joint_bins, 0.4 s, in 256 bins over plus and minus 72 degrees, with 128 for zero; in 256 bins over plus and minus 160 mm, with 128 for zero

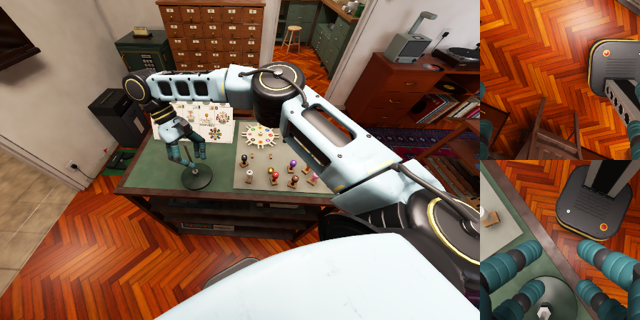R joints 98 2 -102 57 118 -110 -60, 450 -35 235, -44 -21 -87, -43 90 1, 26, tips 19 -21 131, 19 21 131, -19 21 131, -19 -21 131. L joints 37 130 -21 113 -53 97 -85, 292 451 398, -1 0 -100, 0 -100 0, 112, tips 19 66 131, 19 -66 131, -19 -66 131, -19 66 131. Torso joints 749. Base. Head -26 52. Camera 120 -30 622, 55 -27 -79, -44 -90 0

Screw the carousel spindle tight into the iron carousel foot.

133 130 132 138 110 137 86 59 128 128 128 128 128 128 128 128 128 128 128 128 128 128 128 128 128 128 128 255 128 128 128 128 128 128 128 128 128 128 128 128 128 128 128 128 128 128
